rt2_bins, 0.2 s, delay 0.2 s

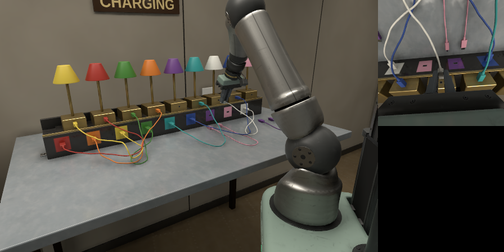R 308 -538 125, 29 -30 -91, 72 70 0, 12. Base. Camera 177 584 377, 24 -92 -32, -97 -25 -3

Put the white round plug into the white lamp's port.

0 132 122 128 128 128 128 255 128 128 128
